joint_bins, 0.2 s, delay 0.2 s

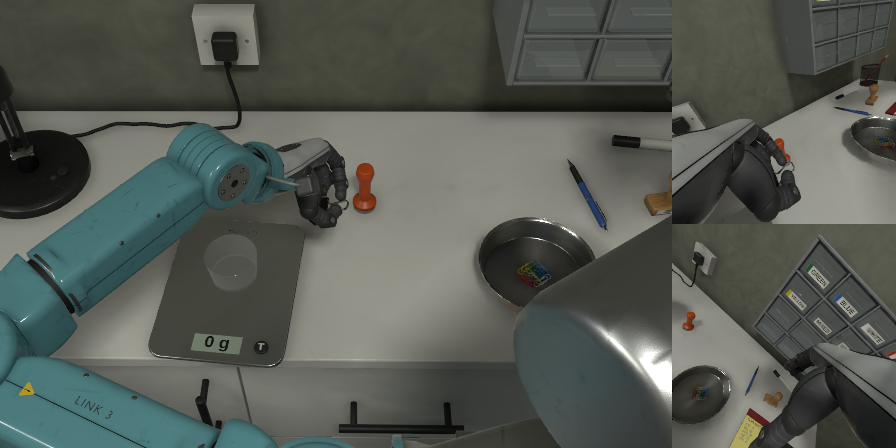R joints 132 36 -76 115 87 -101 77, 480 -120 301, 0 0 -100, 100 0 0, 96, tips 15 -12 123, 21 106 124, 4 106 125. L joints 101 73 -85 116 91 -46 39, 533 231 121, -8 -46 -88, -98 21 -2, 3, tips 18 -33 107, 18 -58 108, 6 -44 65. Torso joints 180. Camera -60 216 820, 63 2 -78, 2 -100 -1

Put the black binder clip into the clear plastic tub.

128 128 128 128 128 128 128 255 128 128 128 128 128 128 128 128 128 111 144 131 107 187 126 74 0 128 128 128 128 128 128 128 128 128 128
